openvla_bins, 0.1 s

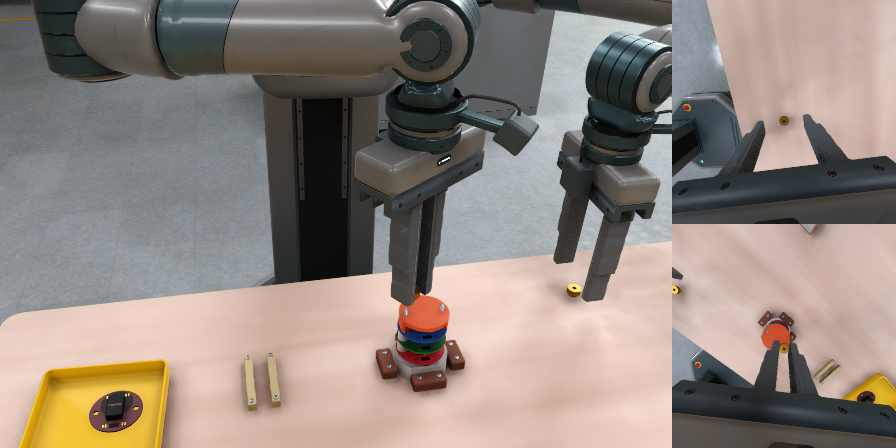R 77 62 662, 0 84 54, -73 37 -58, 16. L 303 59 811, 0 83 56, 18 55 -82, 65. Camera 532, 0 -84 -55

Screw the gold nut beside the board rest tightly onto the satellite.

127 130 130 128 128 128 0 128 128 128 128 128 128 129
